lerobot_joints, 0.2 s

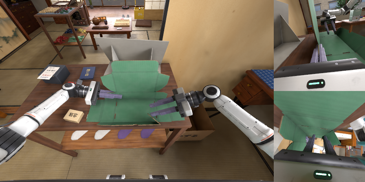R joints 24 42 -35 96 106 -67 106, 423 -79 802, -2 88 -47, -100 -2 0, 38. L joints 38 33 -45 58 131 -74 78, 516 95 796, 2 -98 -20, -100 -2 -1, 3. Torso joints 311. Base. Head 0 50. Camera 147 0 1276, 64 0 -77, 0 -100 0
{"right_j1.pos": 23.8, "right_j2.pos": 42.5, "right_j3.pos": -35.4, "right_j4.pos": 95.8, "right_j5.pos": 105.6, "right_j6.pos": -66.6, "right_j7.pos": 106.4, "right_grip.pos": 29, "left_j1.pos": 38.1, "left_j2.pos": 32.7, "left_j3.pos": -44.9, "left_j4.pos": 57.7, "left_j5.pos": 130.9, "left_j6.pos": -74.0, "left_j7.pos": 78.0, "left_grip.pos": 2, "t1.pos": 311.1, "forward.pos": 0.0, "left.pos": 0.0, "turn_left.pos": 0.0, "pan.pos": 0.0, "tilt.pos": 50.0}

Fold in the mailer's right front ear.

{"right_j1.pos": 21.4, "right_j2.pos": 43.0, "right_j3.pos": -36.0, "right_j4.pos": 99.5, "right_j5.pos": 104.0, "right_j6.pos": -64.0, "right_j7.pos": 108.0, "right_grip.pos": 0, "left_j1.pos": 38.0, "left_j2.pos": 32.7, "left_j3.pos": -44.9, "left_j4.pos": 57.9, "left_j5.pos": 130.8, "left_j6.pos": -73.6, "left_j7.pos": 77.9, "left_grip.pos": 0, "t1.pos": 311.1, "forward.pos": 0.0, "left.pos": 0.0, "turn_left.pos": 0.0, "pan.pos": -0.2, "tilt.pos": 49.9}
